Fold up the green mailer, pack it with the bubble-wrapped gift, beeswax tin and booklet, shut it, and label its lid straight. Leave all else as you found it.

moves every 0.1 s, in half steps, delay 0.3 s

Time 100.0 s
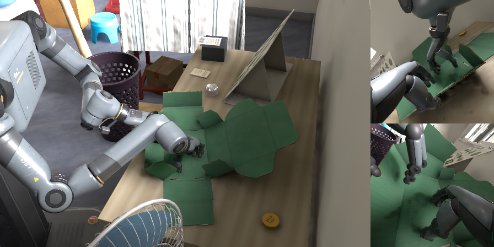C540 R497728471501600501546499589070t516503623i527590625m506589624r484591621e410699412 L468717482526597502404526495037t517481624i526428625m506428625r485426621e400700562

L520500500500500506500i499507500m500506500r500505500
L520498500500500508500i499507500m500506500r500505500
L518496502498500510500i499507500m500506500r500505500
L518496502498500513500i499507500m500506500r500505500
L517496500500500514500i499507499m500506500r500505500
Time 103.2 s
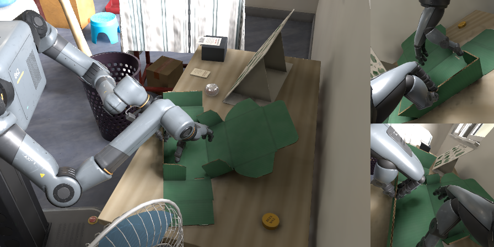C540 R501712470492600506556499583096t517478617i530616617m506617619r481616616e418694414 L480714483500600499400500495000t516469622i523456622m506455622r487452621e410696555

R534496492511528520500
R533496491511528520500
R531496489512526519500
R530494488514526520500
R527494485514528520500
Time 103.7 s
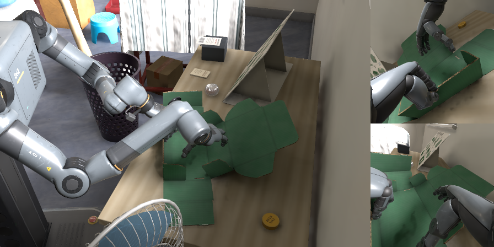C540 R510709469476595522575504566096t517478617i530616617m506617619r481617616e424690418 L480714483500600499400500495000t516469622i523456622m506455622r487452621e410696555

R526494483511528520500
R526494481511526520500
R523492481512526519500
R522490479514528520500
R520492478512528521500
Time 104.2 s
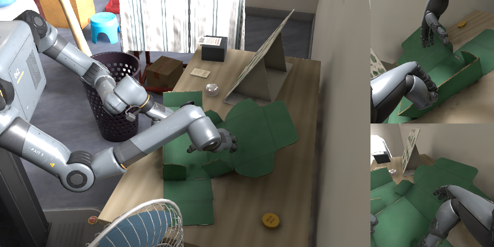C540 R516707466467585541588513545096t517478617i530616617m506617619r481617616e427686420 L480714483500600499400500495000t516469622i523456622m506455622r487452621e410696555

R519492476511526520500
R519492476511526520500
R519490479512526521500
R519490479514528520500
R517492480511526517500
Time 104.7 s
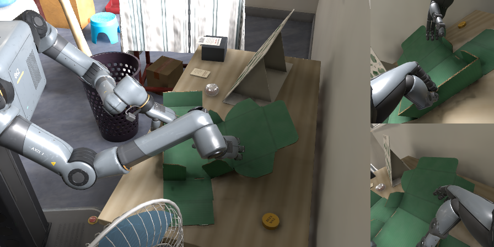C540 R522703461465571561594528522096t517478617i530616617m506617619r481617616e429684420 L480714483500600499400500495000t516469622i523456622m506455622r487452621e410696555

R513498487505514511500
R509502494501504504500
R504504499
R503504500500500500500
hold
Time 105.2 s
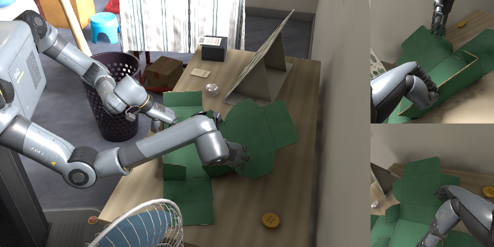C540 R525699456469559575591542505096t517478617i530616617m506617619r481617616e430683420 L480714483500600499400500495000t516469622i523456622m506455622r487452621e410696555

hold
hold
R507506499
hold
R507506499
hold
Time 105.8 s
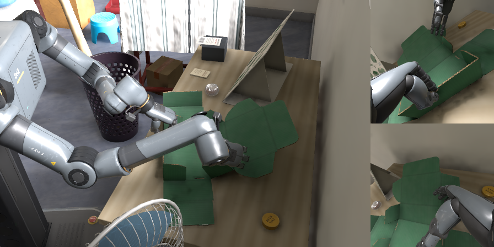C540 R525699456469558575591542504096t517478617i530616617m506617619r481617616e430683420 L480714483500600499400500495000t516469622i523456622m506455622r487452621e410696555

hold
R480514497
R458526496
R452526496
R458516496501500499500
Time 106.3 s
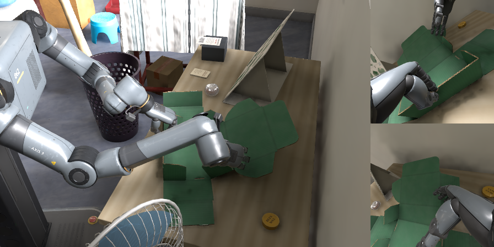C540 R525699456469559575591542505096t517478617i530616617m506617619r481617616e431682420 L480714483500600499400500495000t516470622i523456622m506455622r487452621e410696555

R458504496501498496500
R452496496500498494500
R448500498500500492500e445538481
R448506501502500487500e438538479
R448514501502498484500m500498501r500499500
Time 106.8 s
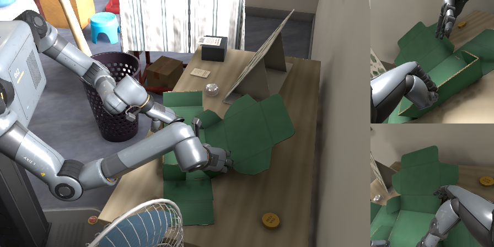C540 R512702455472559575592538505096t517478617i530616617m506619618r481617616e419694418 L480714483500600499400500495000t516470622i523456622m506455622r487452621e410696555

R449522502502498484500m500497501r500498500
R453528501502500487500e434528486
R460532499502500493500e441520474
R475538500501498499500m500498501r500497501e459512481
R487540501
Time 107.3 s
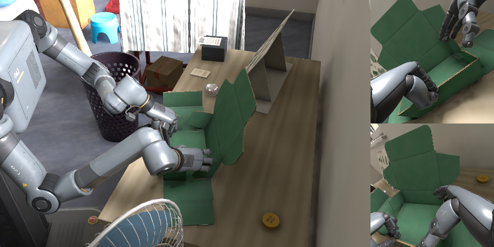C540 R497704455481563576597523505096t517478617i530616617m506618618r481618614e402705415 L480714483500600499400500495000t516469622i523456622m506455622r487452621e410695555

R497534500m500502500r500497502
Rr500497502
Rm500507499
Rm500508498
R508524500501500510500m500509498r500497502
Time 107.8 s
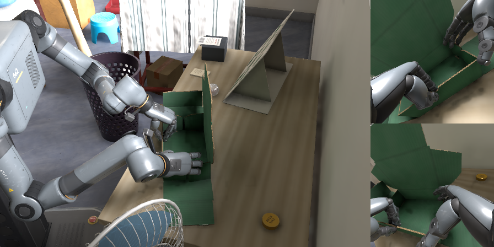C540 R491708455485564576598517505096t517478617i530616617m506611620r481618614e391708412 L479714483500600499400500495000t516469622i523456623m506455622r487452621e410696555

R506532500501500496500m500510497
R503540500503498483500m500511497
R501544501503498477500m500511496
R503546503505498476500r500496502e455508496
R503546503505498476500m500508497e458502482
R501544501505498479500r501494503e465500487
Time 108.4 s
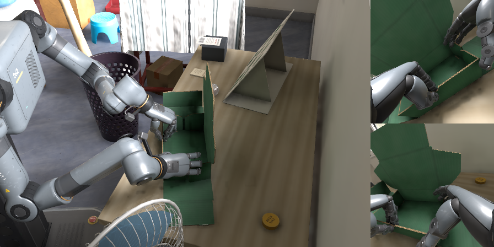C540 R490710455493565575600505504096t517478617i530616617m506615620r481618615e386710413 L479714483500600499400500495000t516469622i523456623m506455622r487452621e410696555

R504534501503498492500m500504499r501493503
Rm500502499
R508520503504498510500m500500499r501492504
Rm500499500r501491504
Rm500499500
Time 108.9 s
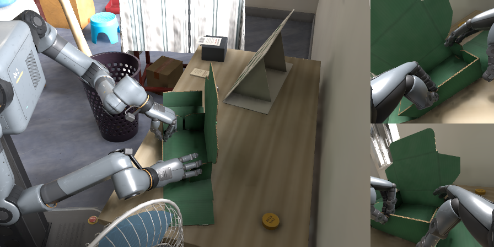C540 R489715455511564576597478505096t517478617i530616617m506622617r481620614e374711411 L479714483500600499400500495000t516469622i523456623m506455622r487452621e410696555

Rm500499500r501491504
Rt500502502i500497502m500497502r501493504
R508520503t500508505i499492505m500491505r501490506
Rt500511506i499488507m500487507r501487507
R510522504t500507503i499491504m500487505r501487506
